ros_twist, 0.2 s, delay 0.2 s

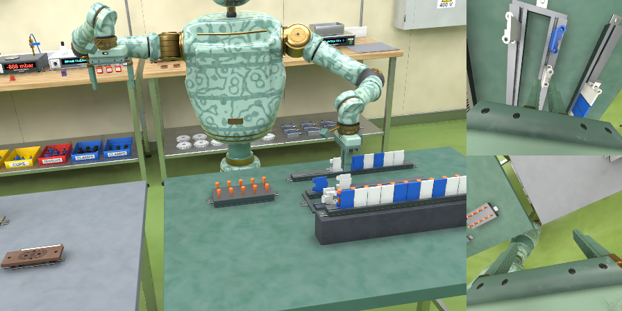R 383 -370 1239, 0 0 -100, 0 -100 0, 110. L 429 372 950, 0 0 -100, -98 -19 0, 16. Camera 1748 113 1590, -91 -7 -41, -6 100 -6

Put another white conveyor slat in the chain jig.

right_twist: {linear: {x: 0.000, y: 0.000, z: 0.000}, angular: {x: 0.00, y: 0.00, z: 0.00}}
right_gripper: {position: 0.110}
left_twist: {linear: {x: -0.001, y: 0.001, z: -0.042}, angular: {x: 0.00, y: 0.00, z: 0.00}}
left_gripper: {position: 0.016}
